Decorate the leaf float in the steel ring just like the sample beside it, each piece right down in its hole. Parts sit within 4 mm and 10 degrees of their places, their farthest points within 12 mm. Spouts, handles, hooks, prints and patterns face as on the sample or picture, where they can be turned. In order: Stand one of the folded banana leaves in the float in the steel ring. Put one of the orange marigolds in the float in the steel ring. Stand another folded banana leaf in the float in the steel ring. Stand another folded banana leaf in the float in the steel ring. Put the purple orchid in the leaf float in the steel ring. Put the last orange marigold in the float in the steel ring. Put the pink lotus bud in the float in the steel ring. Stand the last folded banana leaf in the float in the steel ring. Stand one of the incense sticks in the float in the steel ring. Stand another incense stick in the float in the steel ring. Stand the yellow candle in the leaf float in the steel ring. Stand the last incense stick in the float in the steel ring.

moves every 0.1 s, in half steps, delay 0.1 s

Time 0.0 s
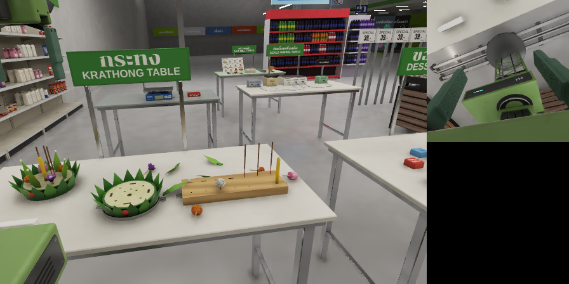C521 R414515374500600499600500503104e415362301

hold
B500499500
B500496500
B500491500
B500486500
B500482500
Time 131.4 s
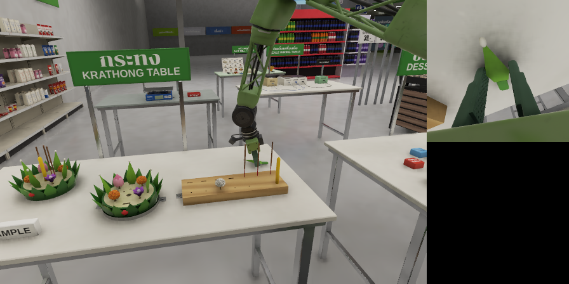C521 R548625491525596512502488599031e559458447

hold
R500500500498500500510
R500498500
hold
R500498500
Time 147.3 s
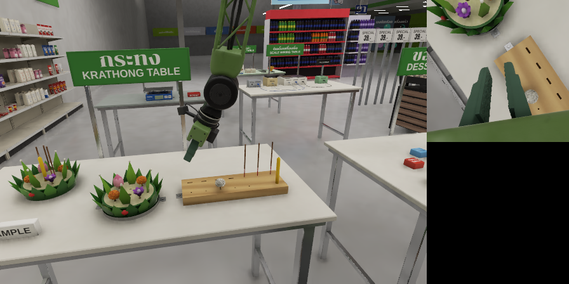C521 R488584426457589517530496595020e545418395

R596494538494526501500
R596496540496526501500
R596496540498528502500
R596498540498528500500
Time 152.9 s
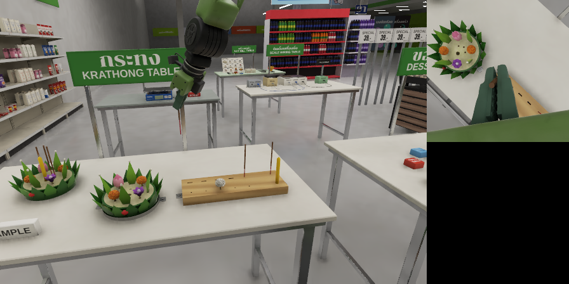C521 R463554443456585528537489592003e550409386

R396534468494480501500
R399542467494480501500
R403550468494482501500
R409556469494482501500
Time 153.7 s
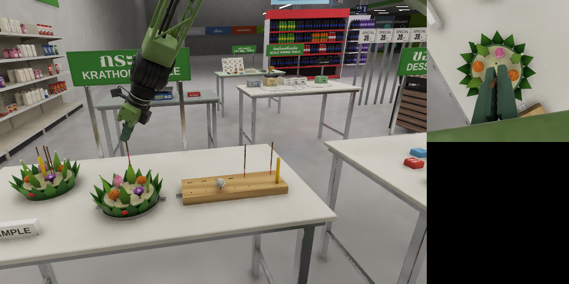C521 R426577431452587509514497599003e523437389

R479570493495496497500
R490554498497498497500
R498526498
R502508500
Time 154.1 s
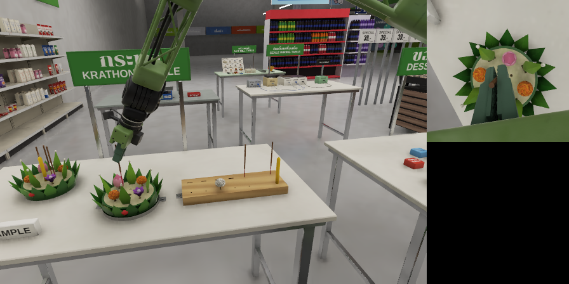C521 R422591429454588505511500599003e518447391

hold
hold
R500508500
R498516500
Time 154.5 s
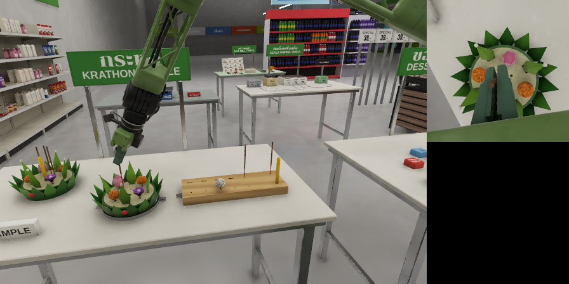C521 R422591429453588505511500599003e517447391

R498518500
R500514500
R500510500
R500512500
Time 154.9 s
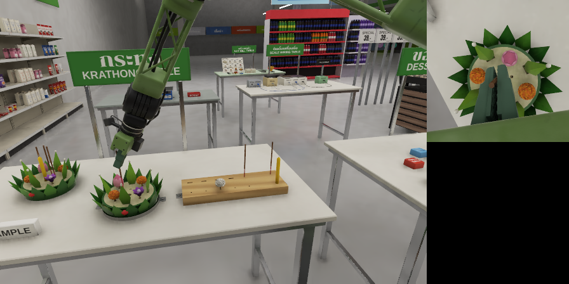C521 R422594429453588505511500599003e516449392

R500510500500500498500
hold
hold
hold
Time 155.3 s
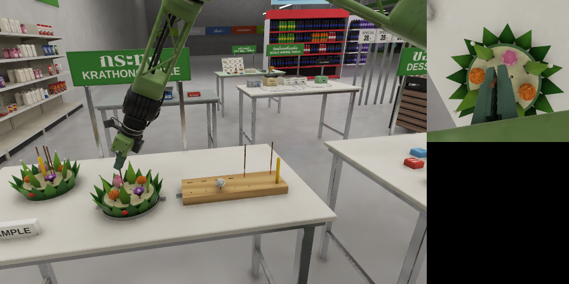C521 R422595429454589505511500599003e516450392

R500514500
R500524500
R500530500
R500528500
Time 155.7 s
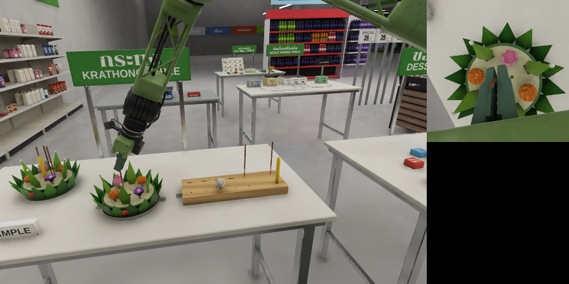C521 R422598429454589505511500599003e515452392

R500518500
hold
hold
R500508500500500500513
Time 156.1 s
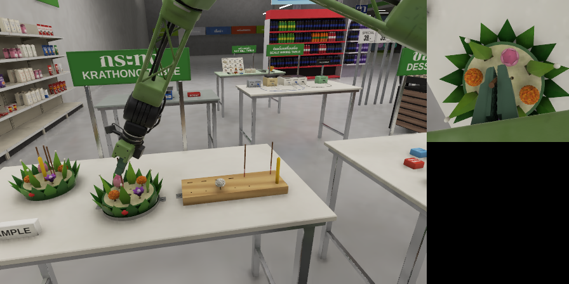C521 R422600429454589505511500599003e514453392

hold
hold
hold
hold
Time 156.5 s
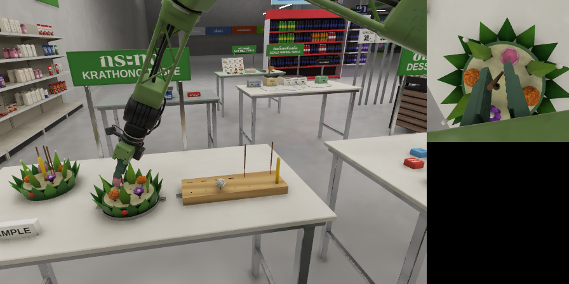C521 R422601429454589505511500599019e514454392

hold
R504488501
R508472500
R513452499
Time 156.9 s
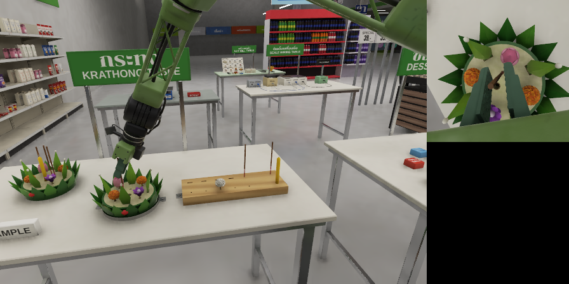C521 R422599429454589505511500599019e515451392

R519440498
R533428499500502498500
R547422502502504498500
R572440508505508495500
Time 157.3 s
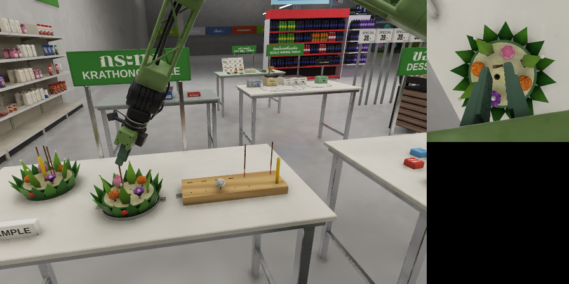C521 R428585429454589506512499599019e523438389

R593466515506512491500
R602486519508514492500
R604492519508514492503
R606496520508514492503
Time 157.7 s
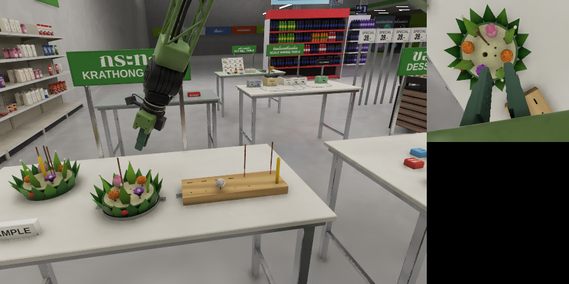C521 R448578432459590515520493598019e533426389

R606500520508514494500
R589502516505510495500
R569504513503508497500
R559506511502508498500
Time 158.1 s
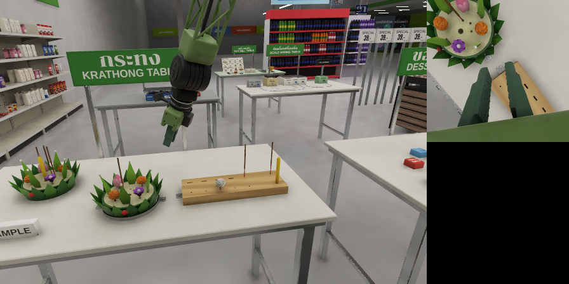C521 R468577436464591522529488595022e541419390

R567506511502508500500
R587506515502510500500
R600506521502512502500
R604506521502512502500
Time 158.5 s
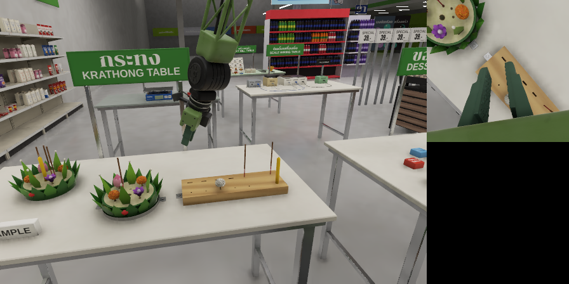C521 R484578439466590527535486592022e548415394

R602508521500514502500
R599512522497514503500
R599514522497514505500
R599516522494516507500
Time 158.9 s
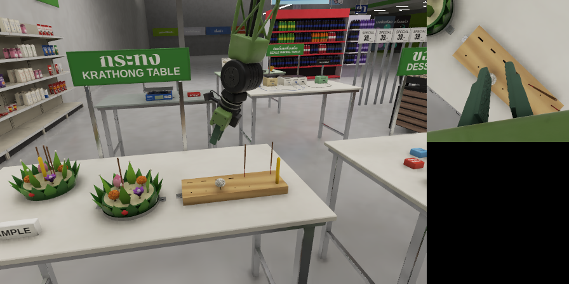C521 R507580443466589529545488588022e557413402

R596518522492516508500
R589522522490516508500
R573526523490514506500
R547530519493510505500
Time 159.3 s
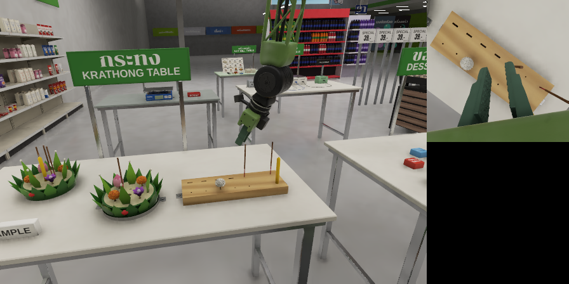C521 R527584448464589528556496583022e566415414

R526528514495506503500
R509516506
hold
hold
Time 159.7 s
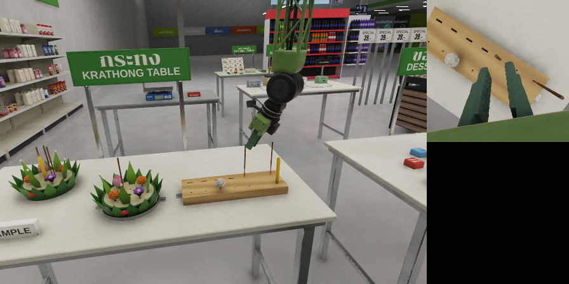C521 R532588450463589527559500581022e567418419

hold
R492522508
R484544515
R480550518
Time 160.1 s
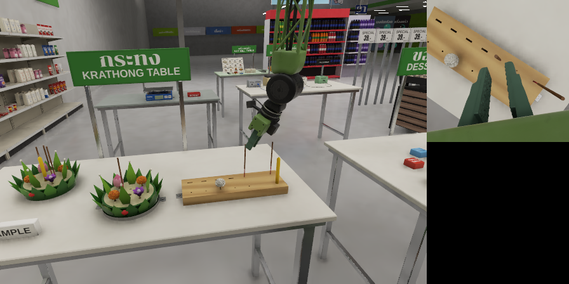C521 R530593452463589527559500581022e564422422

R483540513500502500500
R488530508
R490526508
R495516505
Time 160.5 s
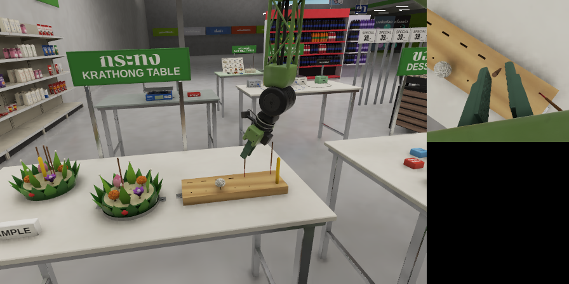C521 R527600454464589527560500580022e560430425

R498508502
R498502502
hold
R500500500
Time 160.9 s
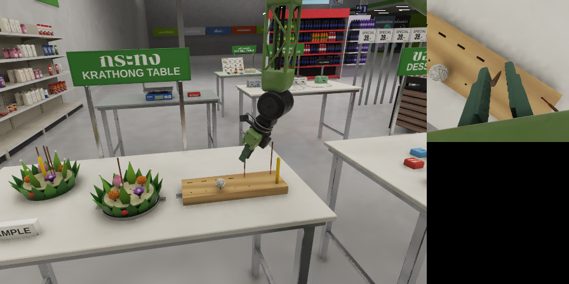C521 R526602455464589527560500580022e559430426

R500500500500500500478
R500500500
hold
hold
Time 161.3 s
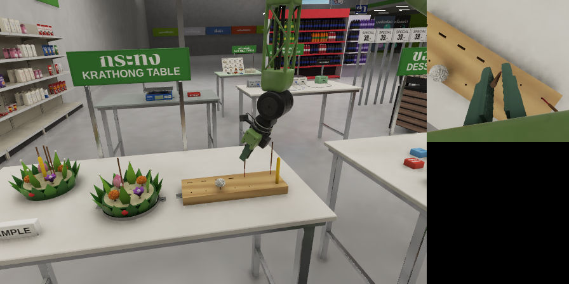C521 R526602455464589527560500580006e559430426

hold
hold
hold
hold
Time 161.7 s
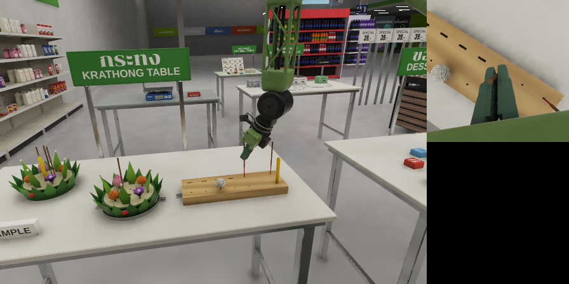C521 R526602454463589526560501580004e560431426

R503488503
R502472502
R500452502502498498500
R492440500502496498500
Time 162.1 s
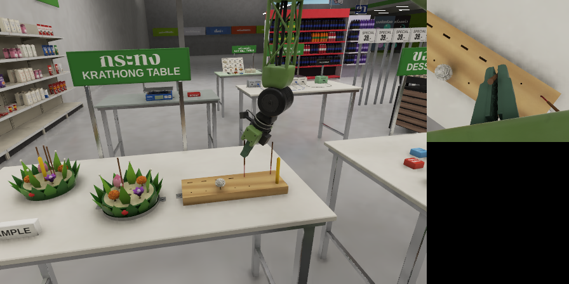C521 R526596455463589527559500581004e562425423

R465436492500490500500
R436438485500482500500
R416448483500476500500
R410460480500474500500
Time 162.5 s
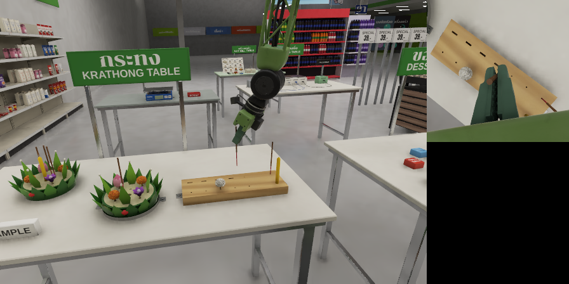C521 R514583452461589522549500587004e563416413

R414472481500476500500
R420480482500478502500
R424486483500478502500
R428488482500478500500
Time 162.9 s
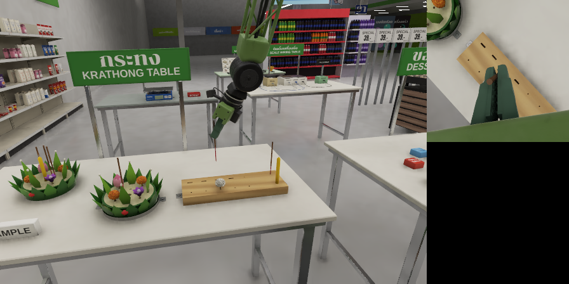C521 R496578448457589515533500594004e557416407

R428490482500478500500
R426492483500478502500
R424494481500478502500
R420494480500476500500
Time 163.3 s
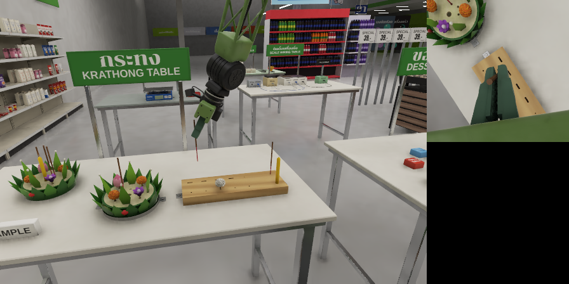C521 R480576444455589508517500599004e551419403

R415496479500472500500
R409500477500470500500
R405502476500470502500
R403506474500470502500
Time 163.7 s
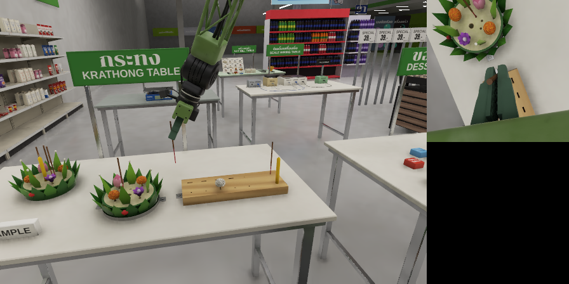C521 R460576439455589498495500600004e542425401

R403512476500470502500
R403518476500470500500
R407522477500470500500
R415534477500474502500
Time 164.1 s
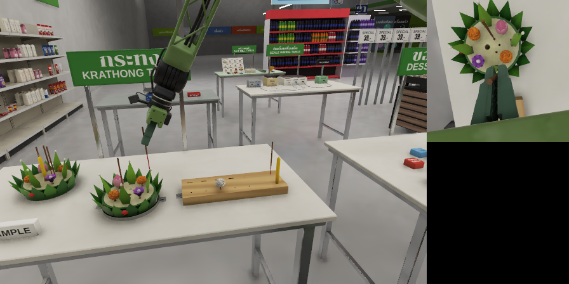C521 R439580434457589487472500596004e530437400

R428542482502478502500
R450546487502484502500
R471544491500490502500
R488528497
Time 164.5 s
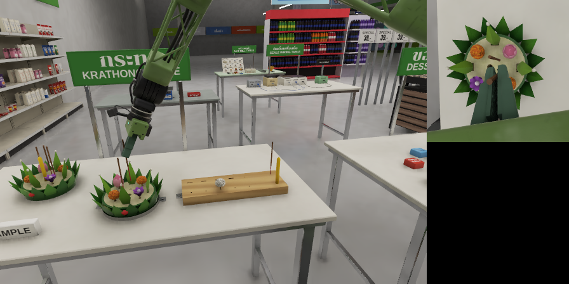C521 R427589431458589482460500592004e521449400

R498510502
hold
hold
R500512500
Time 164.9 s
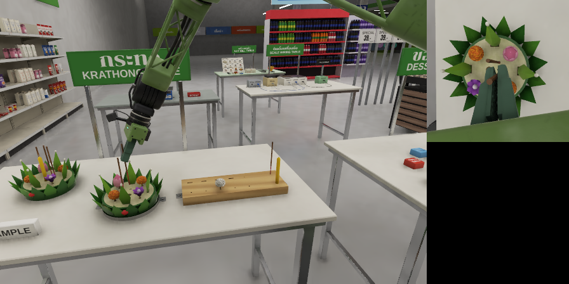C521 R427591431458589482460500592004e521450401

R500522502
R500522502500500498500
R502514500
R502510498
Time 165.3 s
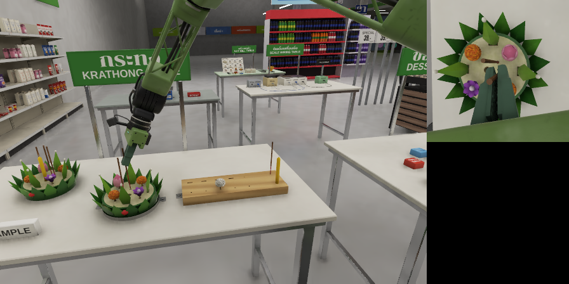C521 R427595431458589482460500592004e520453402

R500512500
R500510500
hold
hold
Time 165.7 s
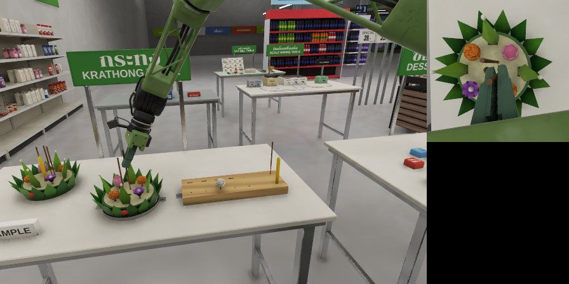C521 R427596431458589482460500592004e519454402

R500512500
R500522500
R500528500
R500528500
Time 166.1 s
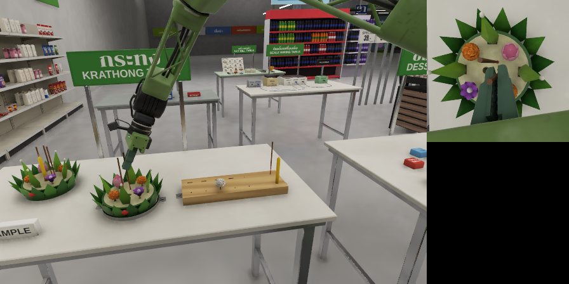C521 R427599431458589482460500592004e518456402

R500518500
hold
hold
R500506500500500500510
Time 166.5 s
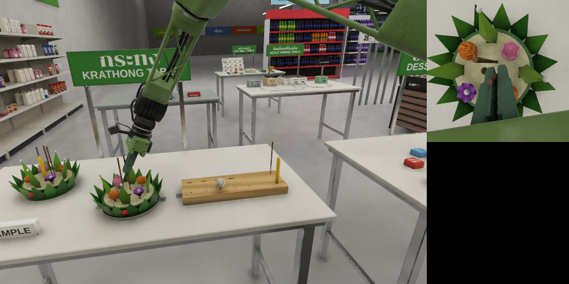C521 R427601431458589482460500592004e518457403

R500506500500500500507
hold
hold
hold
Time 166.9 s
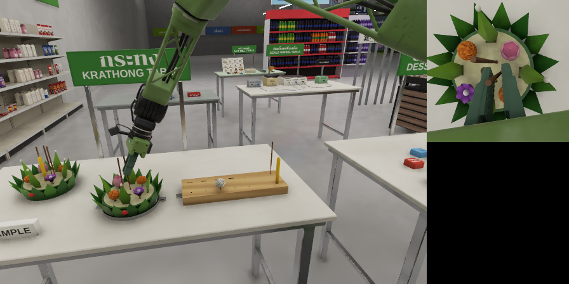C521 R427602431458589482460500592013e518458403

hold
R503486503
R507472504
R513452505
R517440506
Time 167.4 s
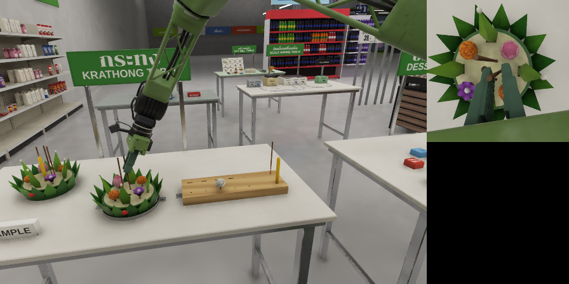C521 R428598432458589482460500592013e520453402

R529428509500502500500
R543424508500504500500
R568442507498508500500
R589468506498514500500
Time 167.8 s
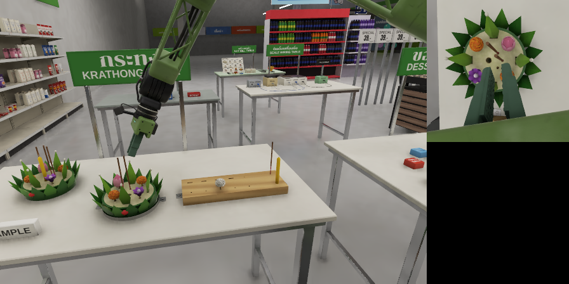C521 R436582433457589483462500593013e530439401

R599484506500516500500
R602488503500516500515
R602492503500516498500
R602498504500518498500
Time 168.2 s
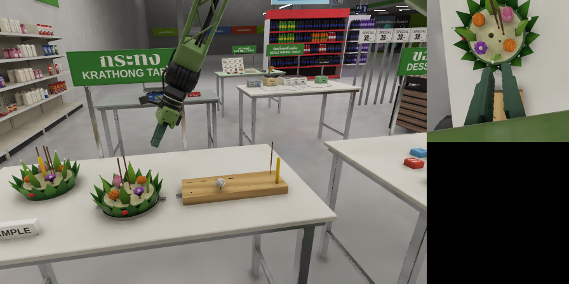C521 R460578434455589489475500597023e541427402

R602498503500518500500
R604500503500518500500
R604502503498516500500
R602502503498516500500
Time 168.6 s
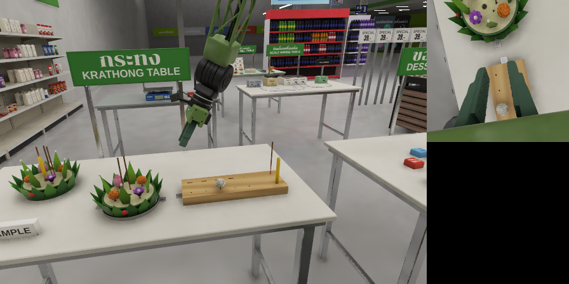C521 R480578435454588494487500599028e552419405

R602504504500518498500
R602504503500518498500
R602504503500518500500
R602508503500518500500
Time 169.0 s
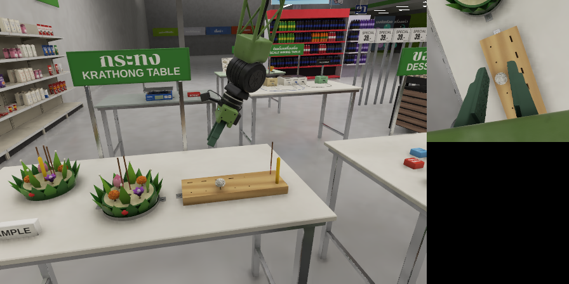C521 R506579436453588501502500600028e562413408

R602508503500518500500
R602508504500518500500
R603510505500518500500
R602514504500518500500
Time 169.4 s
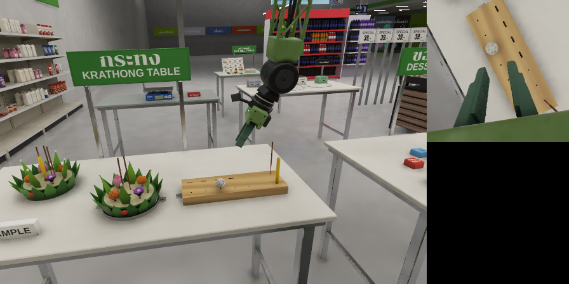C521 R525580436453588507515500599028e572411414

R602516504500518498500
R602516504498518498500
R595520505498518500500
R583524506500516500500
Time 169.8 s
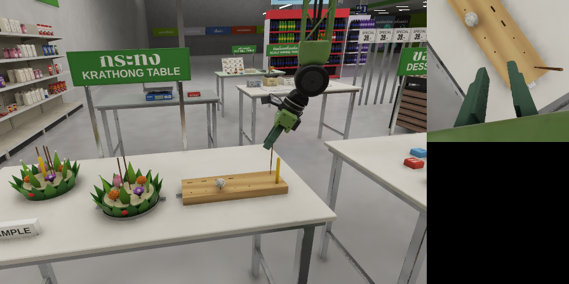C521 R548583437455588513528500596028e582413424

R558528507500512500500
R536528506500508500500
R516520504
R504506501
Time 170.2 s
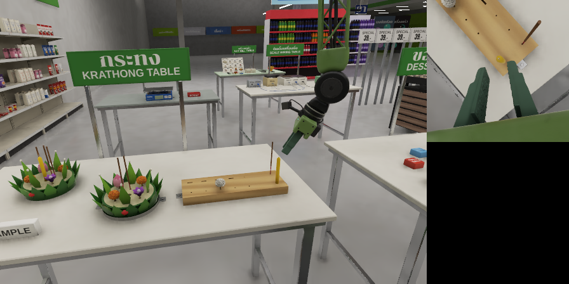C521 R559589438456588517536500593028e585418432

hold
hold
hold
hold
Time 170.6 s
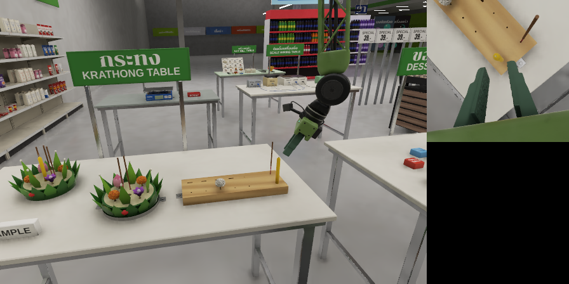C521 R559589438456588517536500593028e585418431

R498500498
hold
hold
hold
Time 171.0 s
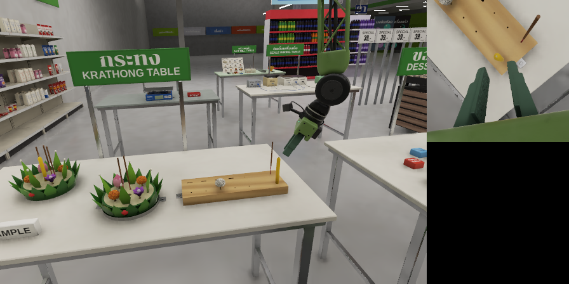C521 R559589438456588517536500593028e585418431

R488522506500502500500
R477542509
R475548511
R480540508
